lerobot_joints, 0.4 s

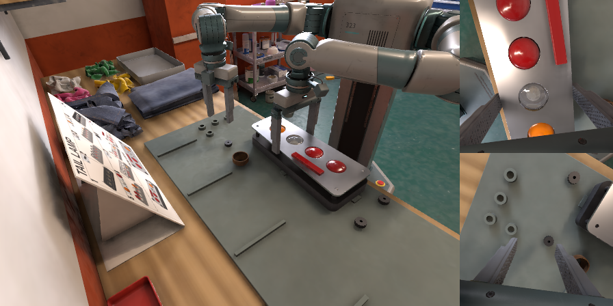R joints 99 37 -90 86 97 -96 -133, 676 -239 113, 0 0 -100, -5 100 0, 68. L joints 93 14 -84 88 -88 96 -34, 620 -3 75, 0 0 -100, 95 -31 0, 122. Torso joints 580. Base. Camera 1211 284 546, -58 -53 -62, -64 77 -7
{"right_j1.pos": 99.2, "right_j2.pos": 37.0, "right_j3.pos": -89.6, "right_j4.pos": 85.9, "right_j5.pos": 96.7, "right_j6.pos": -96.2, "right_j7.pos": -133.5, "right_grip.pos": 53, "left_j1.pos": 92.7, "left_j2.pos": 13.9, "left_j3.pos": -84.3, "left_j4.pos": 88.1, "left_j5.pos": -88.0, "left_j6.pos": 96.4, "left_j7.pos": -33.7, "left_grip.pos": 96, "t1.pos": 579.7, "forward.pos": 0.0, "left.pos": 0.0, "turn_left.pos": 0.0}

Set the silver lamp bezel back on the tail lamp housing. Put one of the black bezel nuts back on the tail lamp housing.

{"right_j1.pos": 99.2, "right_j2.pos": 37.0, "right_j3.pos": -89.6, "right_j4.pos": 85.9, "right_j5.pos": 96.7, "right_j6.pos": -96.2, "right_j7.pos": -133.5, "right_grip.pos": 53, "left_j1.pos": 92.3, "left_j2.pos": 13.9, "left_j3.pos": -84.6, "left_j4.pos": 88.3, "left_j5.pos": -88.4, "left_j6.pos": 96.1, "left_j7.pos": -33.6, "left_grip.pos": 88, "t1.pos": 579.8, "forward.pos": 0.0, "left.pos": 0.0, "turn_left.pos": 0.0}
